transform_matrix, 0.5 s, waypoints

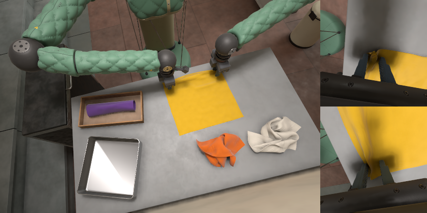R 601 -55 14, 0 0 -100, 100 3 0, 28. L 592 201 14, 0 0 -100, 100 3 0, 27. Base. Camera 1028 -109 830, -36 -2 -93, 21 97 -10
right matrix: -0.025 1.000 0.000 0.601 1.000 0.025 0.000 -0.055 0.000 0.000 -1.000 0.014; gripper: 0.028
left matrix: -0.029 1.000 -0.005 0.592 1.000 0.029 0.001 0.201 0.001 -0.005 -1.000 0.014; gripper: 0.027
base: 0.000 0.000 0.000

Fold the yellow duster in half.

right matrix: -0.034 0.999 0.000 0.608 0.999 0.034 -0.003 -0.055 -0.003 0.000 -1.000 0.012; gripper: 0.010
left matrix: -0.030 1.000 0.003 0.599 1.000 0.030 0.006 0.202 0.006 0.003 -1.000 0.012; gripper: 0.011
